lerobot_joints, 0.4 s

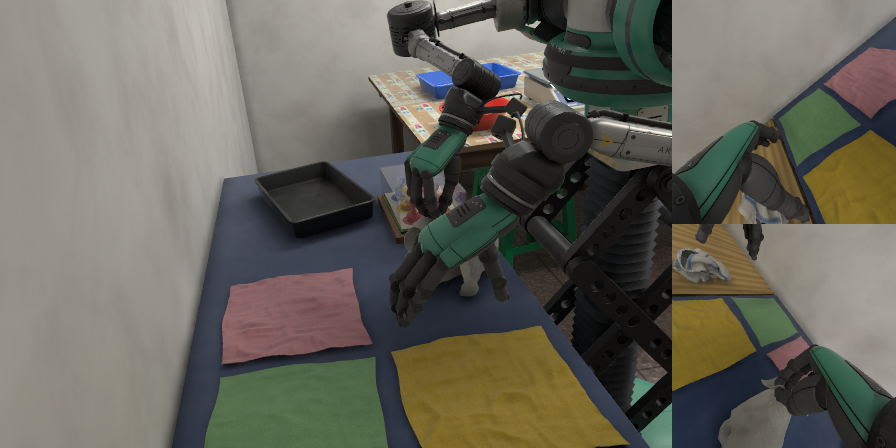R joints 87 13 -99 112 43 -74 82, 372 128 186, 0 1 -100, 90 44 1, 0, tips 16 42 123, 22 56 126, 4 53 125, -13 49 122, -27 51 109. L joints -16 65 26 114 64 -67 10, 439 433 224, 1 -1 -100, -100 4 -1, 96, tips 15 12 123, 21 -104 125, 4 -107 125, -13 -107 122, -28 -103 103. Torso joints 321. Base. Camera 588 973 608, -5 -90 -44, -99 11 -11
{"right_j1.pos": 86.7, "right_j2.pos": 13.1, "right_j3.pos": -98.9, "right_j4.pos": 112.3, "right_j5.pos": 43.1, "right_j6.pos": -74.1, "right_j7.pos": 82.0, "right_grip.pos": 0, "right_thumb_x.pos": 16.0, "right_thumb_y.pos": 42.1, "right_thumb_z.pos": 123.1, "right_index_x.pos": 21.6, "right_index_y.pos": 55.7, "right_index_z.pos": 125.7, "right_middle_x.pos": 4.1, "right_middle_y.pos": 53.5, "right_middle_z.pos": 125.1, "right_ring_x.pos": -12.7, "right_ring_y.pos": 49.1, "right_ring_z.pos": 121.7, "right_little_x.pos": -27.5, "right_little_y.pos": 50.8, "right_little_z.pos": 109.4, "left_j1.pos": -15.7, "left_j2.pos": 64.5, "left_j3.pos": 26.2, "left_j4.pos": 113.8, "left_j5.pos": 64.4, "left_j6.pos": -67.3, "left_j7.pos": 9.7, "left_grip.pos": 100, "left_thumb_x.pos": 15.3, "left_thumb_y.pos": 11.9, "left_thumb_z.pos": 122.9, "left_index_x.pos": 20.8, "left_index_y.pos": -104.3, "left_index_z.pos": 124.7, "left_middle_x.pos": 4.1, "left_middle_y.pos": -106.6, "left_middle_z.pos": 124.9, "left_ring_x.pos": -12.6, "left_ring_y.pos": -107.1, "left_ring_z.pos": 121.5, "left_little_x.pos": -28.1, "left_little_y.pos": -102.7, "left_little_z.pos": 102.9, "t1.pos": 321.0, "forward.pos": 0.0, "left.pos": 0.0, "turn_left.pos": 0.0}

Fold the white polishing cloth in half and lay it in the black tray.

{"right_j1.pos": 92.7, "right_j2.pos": 9.5, "right_j3.pos": -90.3, "right_j4.pos": 108.0, "right_j5.pos": 53.1, "right_j6.pos": -82.4, "right_j7.pos": 80.7, "right_grip.pos": 0, "right_thumb_x.pos": 16.0, "right_thumb_y.pos": 48.0, "right_thumb_z.pos": 120.9, "right_index_x.pos": 21.0, "right_index_y.pos": 49.7, "right_index_z.pos": 123.7, "right_middle_x.pos": 4.3, "right_middle_y.pos": 51.2, "right_middle_z.pos": 124.0, "right_ring_x.pos": -12.7, "right_ring_y.pos": 49.0, "right_ring_z.pos": 121.7, "right_little_x.pos": -27.4, "right_little_y.pos": 50.8, "right_little_z.pos": 109.4, "left_j1.pos": -15.7, "left_j2.pos": 64.5, "left_j3.pos": 26.3, "left_j4.pos": 113.8, "left_j5.pos": 64.4, "left_j6.pos": -67.3, "left_j7.pos": 9.7, "left_grip.pos": 100, "left_thumb_x.pos": 15.1, "left_thumb_y.pos": 11.2, "left_thumb_z.pos": 122.9, "left_index_x.pos": 20.9, "left_index_y.pos": -105.9, "left_index_z.pos": 123.7, "left_middle_x.pos": 4.2, "left_middle_y.pos": -106.7, "left_middle_z.pos": 124.9, "left_ring_x.pos": -12.7, "left_ring_y.pos": -107.3, "left_ring_z.pos": 121.5, "left_little_x.pos": -28.1, "left_little_y.pos": -102.9, "left_little_z.pos": 102.8, "t1.pos": 320.7, "forward.pos": 0.0, "left.pos": 0.1, "turn_left.pos": 0.0}
